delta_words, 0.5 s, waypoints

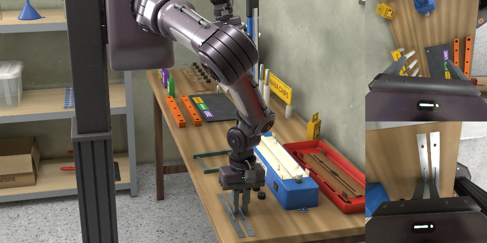R 148 710 1105, -1 100 0, -98 -1 -19, 15. L 174 446 1744, 21 98 -7, -97 22 7, 110. Base. Camera 726, 0 38 92, 100 1 0

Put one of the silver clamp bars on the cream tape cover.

R right 0 close 15 L right 0 B500500500
